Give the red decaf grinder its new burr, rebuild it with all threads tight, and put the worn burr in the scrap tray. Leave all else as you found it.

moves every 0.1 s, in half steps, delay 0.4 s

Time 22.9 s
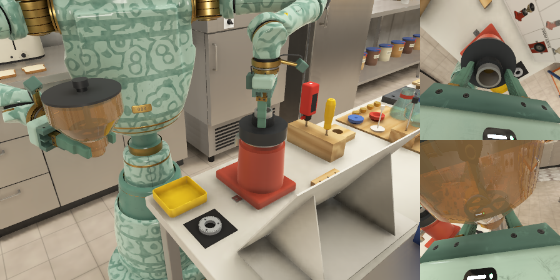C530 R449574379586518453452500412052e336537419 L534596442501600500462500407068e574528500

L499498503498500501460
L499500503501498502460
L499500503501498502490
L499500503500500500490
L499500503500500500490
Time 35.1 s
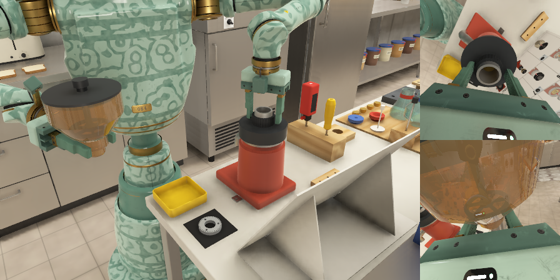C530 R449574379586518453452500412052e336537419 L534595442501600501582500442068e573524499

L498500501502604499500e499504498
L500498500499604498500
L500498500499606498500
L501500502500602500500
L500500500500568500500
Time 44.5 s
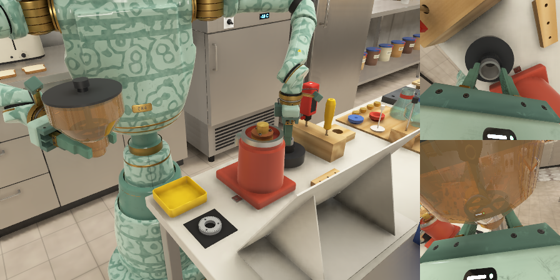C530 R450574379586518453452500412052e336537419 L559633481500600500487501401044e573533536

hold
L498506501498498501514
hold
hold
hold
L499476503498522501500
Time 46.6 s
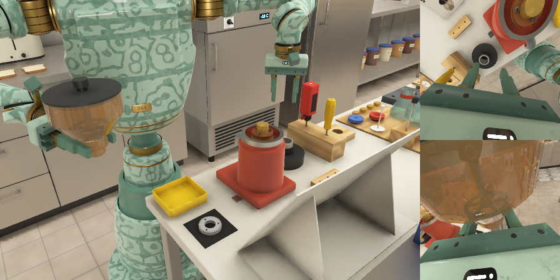C530 R449574379586518453452500412052e336537419 L551594468501600500405501531046e573530536

L485498478498526501500e497516471
L487498484500520500500e495548478
L486500482500520500500e492568480
L488500481498518501500e489568483
L489500483498518501500e486562482
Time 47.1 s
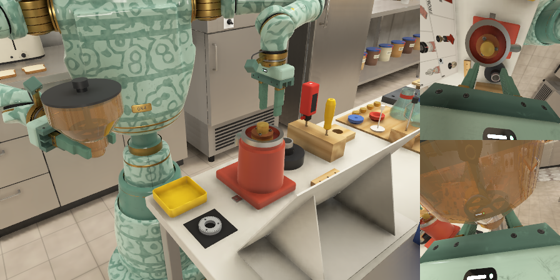C530 R449575379586518453452500412052e336537419 L539593450501600501449500586046e575530511

L490500482500520500500e485558478
L490498482500520500500e481552475
L491500489500512500500e487534484
L497500497499504498500
hold
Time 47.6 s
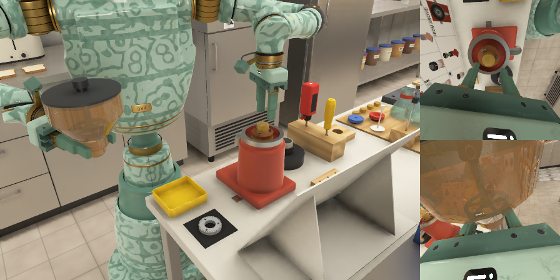C530 R449574379586518453452500412052e336537419 L535593444500600500467500594046e573546505

hold
hold
hold
hold
L496516502498508501500e484544504
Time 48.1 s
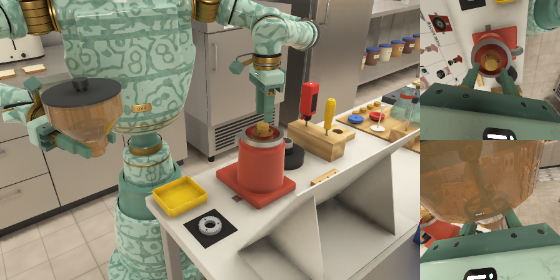C530 R449574379586518453452500412052e336537419 L534593442501600500477500597046e570553502

L497534503498516501500e467586509
L500536504500514500500e463582509
L501528502500510500500e468560507
L501516502e482532503
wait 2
L500498500500500500460
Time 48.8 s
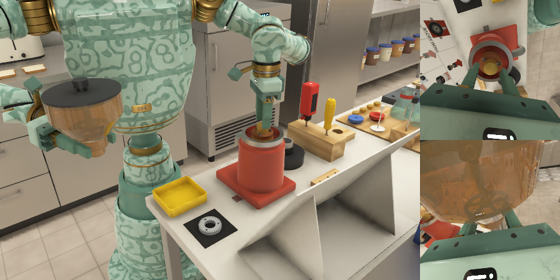C530 R449574379586518453452500412052e336537419 L533599442500600500485500599046e564566503

L500498500500500500460
L498500501500500500467
hold
hold
hold
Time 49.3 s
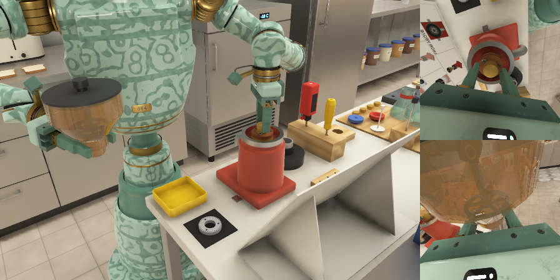C530 R449574379586518453452500412052e336537419 L534601442500600500487500599033e562570503

L500500500500484500500
L500500500500466500500
L500500500500448500500
L499500498500432500500
L499500498501416502500e509482501
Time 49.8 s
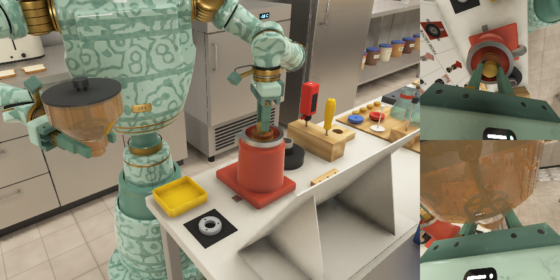C530 R449574379586518453452500412052e336537419 L534601443500600500485500599031e562570503

L499500498501402502500
L500500500501396502500
L500498500502396504500e512480502
L499498498502396504500
L499498498500394504500
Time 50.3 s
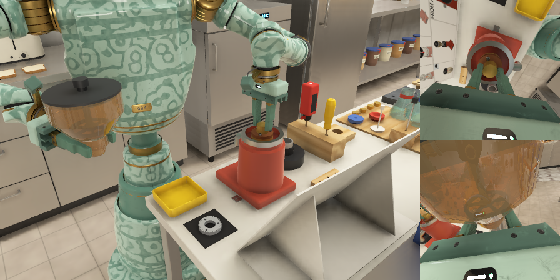C530 R449574379586518453452500412052e336537419 L534601443501600500429501571031e565566504

L499498498499394503500
L499498498501396502500
L497498499502396504500e506486500
L497498499499394503500
L497498499499394503500
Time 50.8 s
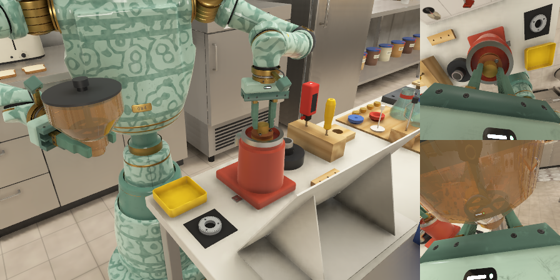C530 R449574379586518453452500412052e336537419 L534601443501600500403501477031e568559504

L497498499499396503500
L497498499499396503500
L497498499499396503500e503492501
L497498499499394503500
L497498499499394503500
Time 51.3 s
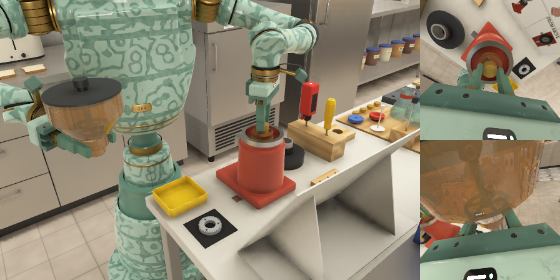C530 R449574379586518453452500412052e336537419 L534601443501600500468501405031e570554503

L497498497499396503500
L497498497499396503500
L497498497500396504500
L497498497500396504500
L497498497500394504500
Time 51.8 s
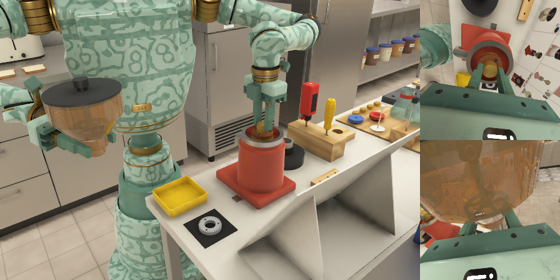C530 R449574379586518453452500412052e336537419 L534601443501600500563499422031e571551503

L497498497500394504500e502496499
L497498497500396504500
L497498497499396503500
L497498497497394503500
L497498497497394503500
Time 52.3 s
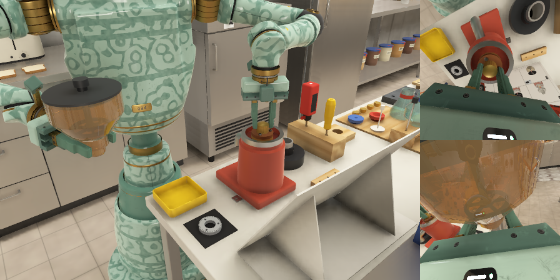C530 R449574379586518453452500412052e336537419 L534601443501600500599499512031e572547503

L497498497497396503500
L497498497497402503500
L497498497497434503500
L497498497499466503500
L497498497498480501500
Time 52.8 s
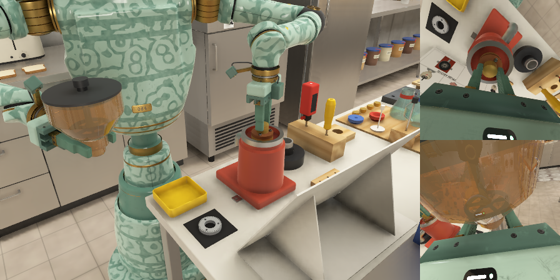C530 R449574379586518453452500412052e336537419 L534601443501600501542499591031e572545502

L497498497498484501500
L497498497498486501500
L497498497498486501500
L494498496498486501500e502482495
L494498496498484501500e505450491
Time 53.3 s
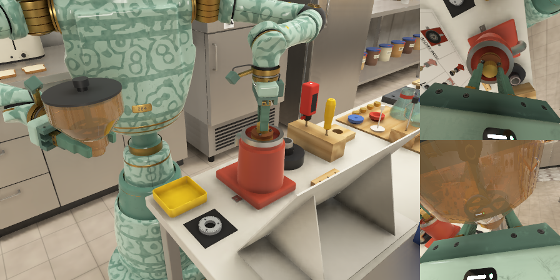C530 R449574379586518453452500412052e336537419 L534601443501600501496499600031e573544502

L491498495499484503500e504426483
L492498497499486503500e501410482
L490498498499486503500e495404476
Re498498501 L490498498501484502500e483402470
L497498499500486500500e480414473
